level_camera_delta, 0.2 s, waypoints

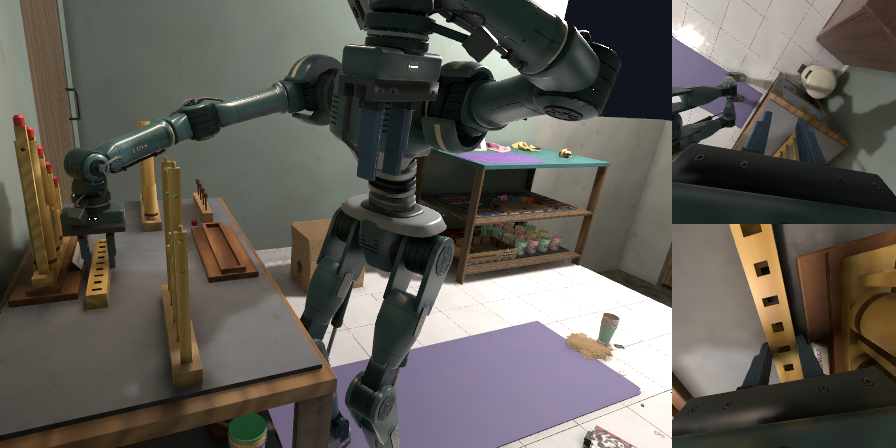R -466 417 830, 1 100 0, -91 1 -41, 34. L 57 95 476, -2 100 3, -70 1 -71, 34. Base. Camera 456, 3 33 94, 100 -8 0

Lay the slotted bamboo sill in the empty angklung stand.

R500500500500500500466 L488501476497500498500 B500500500
